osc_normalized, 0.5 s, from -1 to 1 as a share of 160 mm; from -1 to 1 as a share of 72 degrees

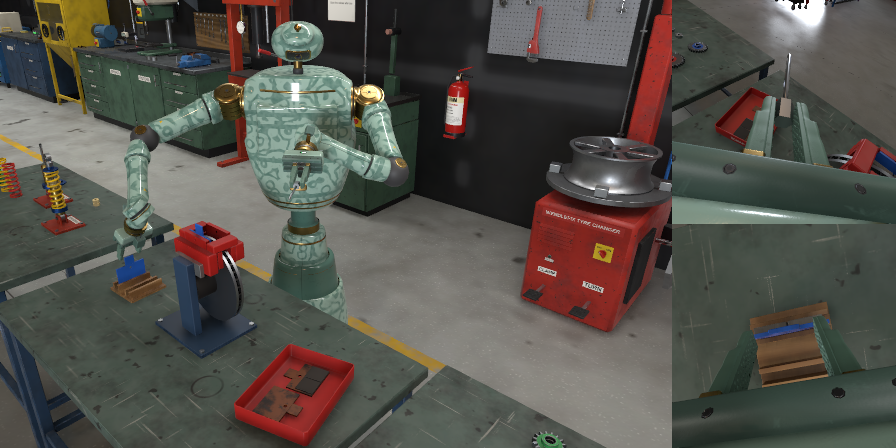R 366 -542 131, -31 -40 -86, -79 61 0, 56. L 545 41 451, 94 -9 -32, -9 -100 0, 18. Base. Camera 1907 192 960, -91 -3 -42, -3 100 0

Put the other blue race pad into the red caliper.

[-0.036, -0.049, -0.159, 0.004, -0.004, 0.000, 0.17, 0.000, 0.000, 0.000, 0.000, 0.000, 0.000, 0.99, 0.000, 0.000, 0.000]
